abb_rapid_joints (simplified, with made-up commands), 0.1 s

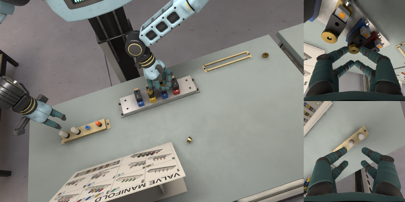R joints 45 69 -55 116 -107 90 -10, 413 -300 170, 0 0 -100, -61 -79 0, 33, tips 18 -24 131, 19 25 131, -19 25 131, -19 -24 131. L joints 97 27 -128 122 -122 77 -127, 395 144 121, 34 28 -90, -62 78 1, 22, tips 19 18 131, 19 -20 131, -19 -7 127, -19 8 127. Torso joints 846. Base. Camera 765 67 763, -45 1 -89, 29 95 -14
T_ROB_R: MoveAbsJ [45.2,68.8,-54.8,115.9,-106.6,89.8,-10.0], v10, fine, tool0;
T_ROB_R: g_MoveTo 32.9;
T_ROB_R: Set_thumb [18.3,-24.5,131.3];
T_ROB_R: Set_index [18.6,24.7,131.1];
T_ROB_R: Set_middle [-18.6,24.7,131.3];
T_ROB_R: Set_ring [-18.6,-23.9,130.7];
T_ROB_L: MoveAbsJ [97.3,26.6,-128.0,122.4,-122.2,77.4,-126.8], v10, fine, tool0;
T_ROB_L: g_MoveTo 22.3;
T_ROB_L: Set_thumb [19.0,18.2,130.5];
T_ROB_L: Set_index [18.6,-20.3,130.9];
T_ROB_L: Set_middle [-18.6,-7.4,127.3];
T_ROB_L: Set_ring [-18.6,7.8,127.1];
Set_torso [846.4];
Set_base [0.0,0.0,0.0];

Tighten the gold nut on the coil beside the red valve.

T_ROB_R: MoveAbsJ [45.2,68.8,-54.8,115.8,-106.6,89.7,-10.1], v10, fine, tool0;
T_ROB_R: Set_index [18.6,23.9,131.4];
T_ROB_R: Set_middle [-18.6,24.6,131.4];
T_ROB_R: Set_ring [-18.6,-23.8,130.6];
T_ROB_L: MoveAbsJ [93.3,24.3,-122.2,114.8,-111.5,85.0,-110.6], v400, fine, tool0;
T_ROB_L: g_MoveTo 33.0;
T_ROB_L: Set_thumb [19.0,24.7,130.5];
T_ROB_L: Set_index [18.6,-26.9,130.9];
T_ROB_L: Set_middle [-18.6,-16.5,128.8];
T_ROB_L: Set_ring [-18.6,16.8,128.6];
Set_base [0.0,-0.1,0.0];
